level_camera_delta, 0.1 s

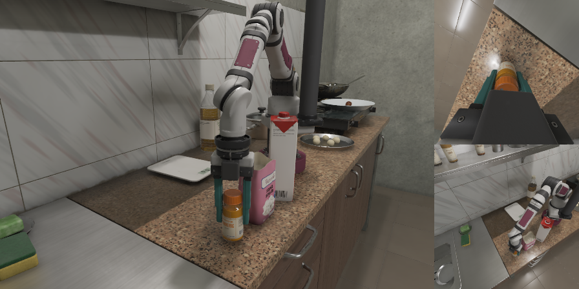R 27 312 532, 0 100 0, -98 0 19, 43. Camera 1168, 0 28 96, 100 2 0

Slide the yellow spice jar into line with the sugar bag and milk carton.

R503505500500500500490
